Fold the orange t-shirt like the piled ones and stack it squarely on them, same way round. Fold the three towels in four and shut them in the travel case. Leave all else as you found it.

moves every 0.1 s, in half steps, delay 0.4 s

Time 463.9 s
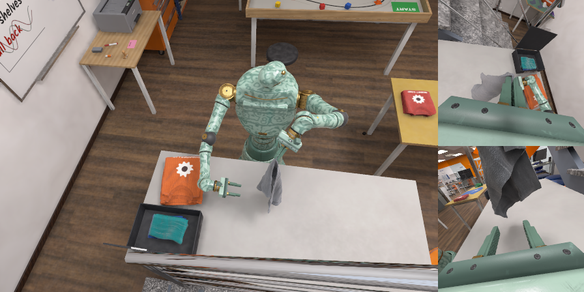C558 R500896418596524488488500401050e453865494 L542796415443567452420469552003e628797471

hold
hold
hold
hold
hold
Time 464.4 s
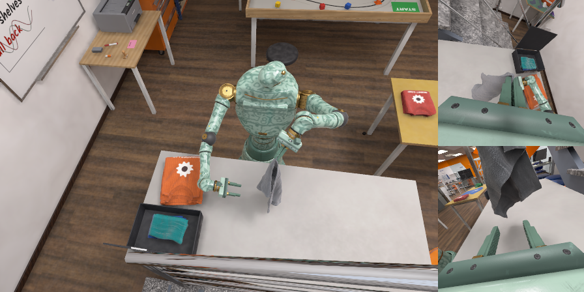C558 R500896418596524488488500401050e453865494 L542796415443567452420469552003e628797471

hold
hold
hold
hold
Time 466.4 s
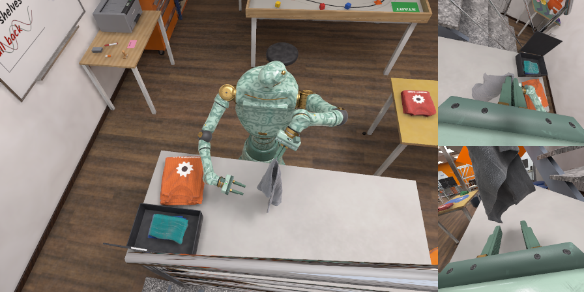C558 R506898418593521469468500405040e445876506 L542796415449567446415469543003e627795472

R515502503498512499500 L501498503500494500500
R515502503499512497500 L502498501500494500500
R514502504499514497496 L502498501500492500500
R517502504498512499500 L499498502498492499500
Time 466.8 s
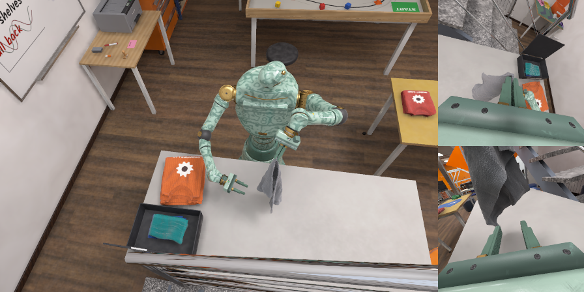C558 R509898419590519460460500409040e443880511 L542796415452567444413469539003e627794472

R519502503498512499500 L499498502498492499500
R522502503498512499500 L502500501500492500500
R522504503498512499500 L502500501500492500500
R521502502498512499500 L501498503500492500500
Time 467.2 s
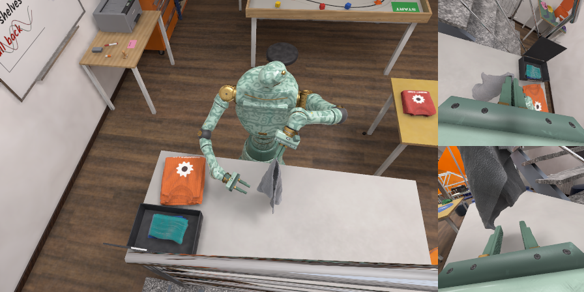C558 R512899420586518452451500413036e443883515 L542796415454567441411469534003e626793473

R522502503499510497500 L501498503500492500500
R522504503499510497500 L502498501500494500500
R522504503498512499500 L500498500500494500500
R522502503498512499500 L500498500500492500500
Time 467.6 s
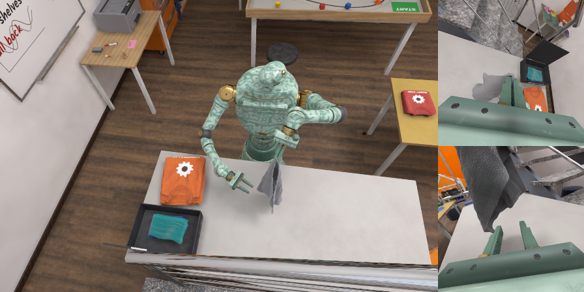C558 R516900420582517445444500417036e444886517 L542796415458567439409470529003e626791473

R522502503500512500500 L501498503499492502500
R521504502500512500500 L501498503499492502500
R522502503498510499500e499496494 L502498501500492500500
R527500506497508498500e522524510 L499500502500492500500
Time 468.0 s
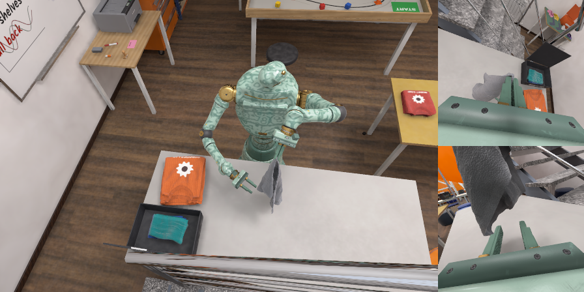C558 R521901420577515438437500422036e445887518 L542796415461567437408470525003e625790474

R521500505498510499500e541546525 L499498502500494500500
R509502501501510498500 L501498503500496500500
R500502500
hold
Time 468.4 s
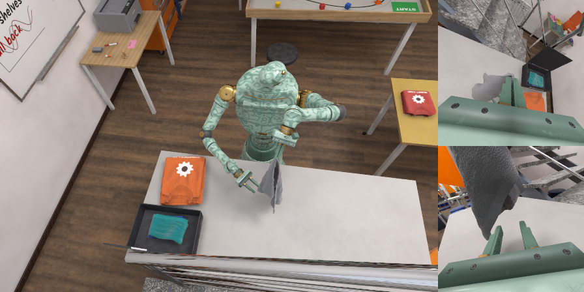C558 R526901421572514432431500427036e444886517 L542796415464567435407469520003e624789475

hold
hold
L502498501
hold
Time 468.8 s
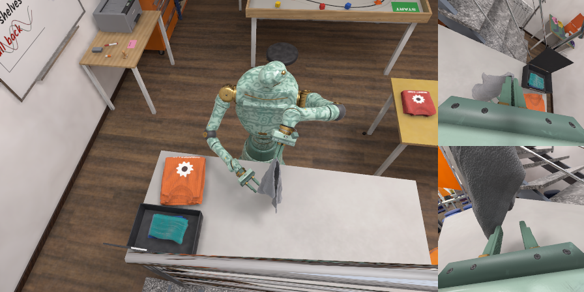C558 R528902421569514429428500431036e450893521 L542796415465567434407469518003e623788475

hold
hold
hold
hold
hold
